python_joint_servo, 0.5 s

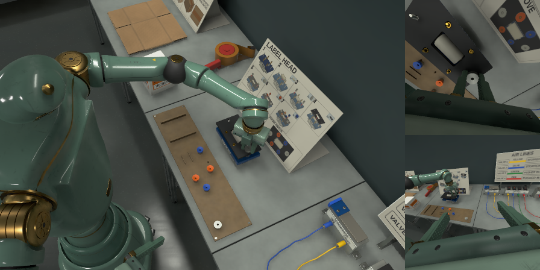R joints 13 69 33 125 -96 83 -37, 416 -320 1262, 64 65 -41, 73 -68 5, 110. L joints 87 18 -85 53 -130 104 66, 613 167 958, 0 0 -100, 89 -45 0, 24. Torso joints 355. Base. Camera 473 -530 2000, -2 58 -81, 100 3 0
right.servo_j([0.234, 1.204, 0.577, 2.184, -1.676, 1.445, -0.650])
right.gripper.move(0.110)
left.servo_j([1.519, 0.313, -1.490, 0.929, -2.277, 1.815, 1.145])
left.gripper.move(0.024)
torso.move(0.355)
base.move(0.000, 0.000, 0.000)

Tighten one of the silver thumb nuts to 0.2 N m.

right.servo_j([0.232, 1.202, 0.582, 2.185, -1.677, 1.449, -0.651])
left.servo_j([1.582, 0.324, -1.629, 0.960, -2.131, 1.727, 0.074])
left.gripper.move(0.000)
